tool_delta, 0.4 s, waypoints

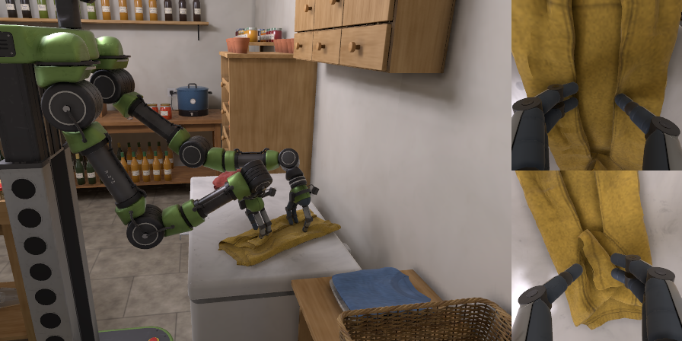R 19 579 1091, 21 97 11, 50 -1 -87, 38, tips 0 -28 145, 12 27 147, -12 27 147. L 164 613 1197, 2 100 2, 50 1 -87, 50, tips 0 34 146, 12 -33 146, -12 -33 147. Base. Camera 1484, 0 32 95, 100 -1 0

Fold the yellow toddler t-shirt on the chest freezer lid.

R517495508500500499499t500500500i500500500m500500500 L500500501500500500501t500501500i500500500m500500499 B500500500
